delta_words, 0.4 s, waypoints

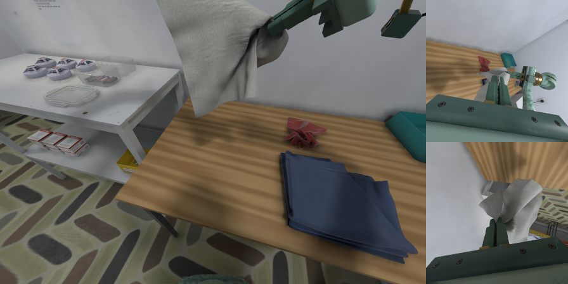R 114 42 325, -56 55 62, -33 54 -77, 2. L -92 -46 349, 84 43 32, 52 -55 -65, 2. Base. Head 0 47. Camera 1252, 0 73 68, 100 0 0

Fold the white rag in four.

R left 3 down 4 tipnear 1 ccw 4 tipleft 4 close 2 L left 1 up 14 near 2 tipaway 15 cw 7 tipleft 7 close 2 B500500500
